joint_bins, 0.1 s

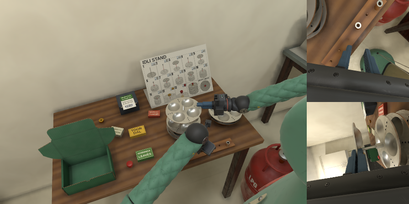R joints 54 74 -96 112 -124 -29 -85, 663 -314 169, 64 77 -6, -4 -5 -100, 3. L joints 34 15 -70 117 -142 90 3, 485 -195 95, 7 -35 -94, -98 -19 0, 30. Torso joints 850. Base. Camera 100 246 991, 63 -33 -71, -54 -83 -9

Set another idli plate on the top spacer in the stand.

129 127 127 127 127 135 130 0 129 126 127 125 127 127 128 71 128 128 128 128
